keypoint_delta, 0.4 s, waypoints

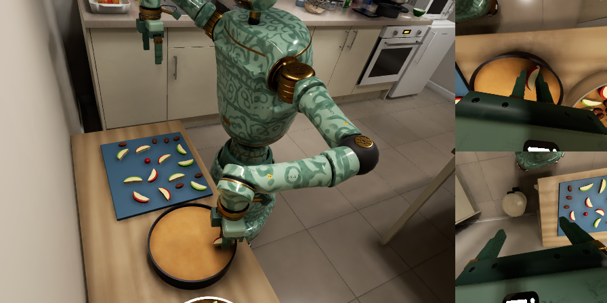R -207 433 987, 0 100 0, 51 0 -86, 110. L 83 642 406, 0 100 0, 15 0 -99, 20. Base. Camera 704, 9 65 76, 99 -14 0

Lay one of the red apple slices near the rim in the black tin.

R500500500 L501510501501500485497500514 B500500500
